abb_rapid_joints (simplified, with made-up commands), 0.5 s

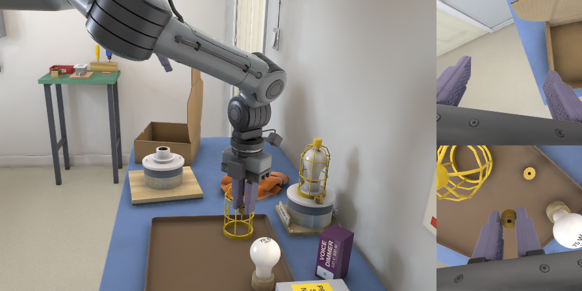R joints 56 42 -83 78 -69 -21 -106, 477 -281 129, 0 0 -100, 73 -68 0, 20. L joints 8 116 -56 127 -15 -16 -106, 325 523 309, 43 9 -90, -48 -83 -30, 94. Torso joints 785. Base. Camera 336 -1039 549, 10 93 -35, 100 -10 3
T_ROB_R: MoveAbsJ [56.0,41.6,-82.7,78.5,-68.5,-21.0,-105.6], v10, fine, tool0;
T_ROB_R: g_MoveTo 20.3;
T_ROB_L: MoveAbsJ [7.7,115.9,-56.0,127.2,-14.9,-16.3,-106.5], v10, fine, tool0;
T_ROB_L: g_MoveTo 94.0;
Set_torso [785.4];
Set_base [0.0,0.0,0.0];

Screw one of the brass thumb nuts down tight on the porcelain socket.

T_ROB_R: MoveAbsJ [67.6,36.7,-95.0,94.2,-72.5,-19.2,-82.0], v300, fine, tool0;
T_ROB_R: g_MoveTo 10.7;
T_ROB_L: MoveAbsJ [7.6,115.8,-56.0,127.1,-14.9,-16.4,-106.5], v10, fine, tool0;
Set_torso [786.3];
Set_base [-0.1,0.2,0.0];
